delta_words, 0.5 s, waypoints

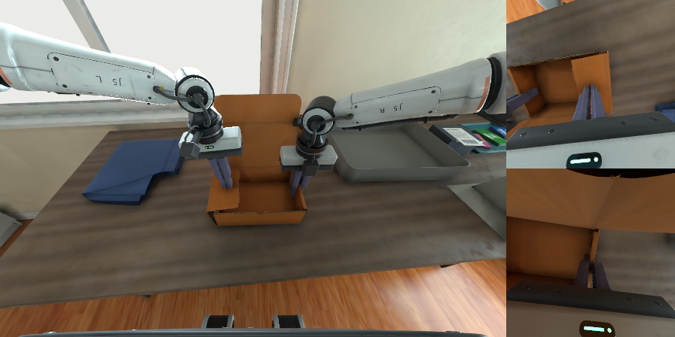R 134 434 311, 0 100 1, 100 0 3, 9. L -75 377 298, 11 99 0, -99 11 -3, 5. Base. Head 0 47. Camera 1277, 0 73 68, 100 0 0

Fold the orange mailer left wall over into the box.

R left 1 down 4 near 1 tipaway 0 close 9 L left 19 near 1 tipleft 9 open 68 B500500500 E499499
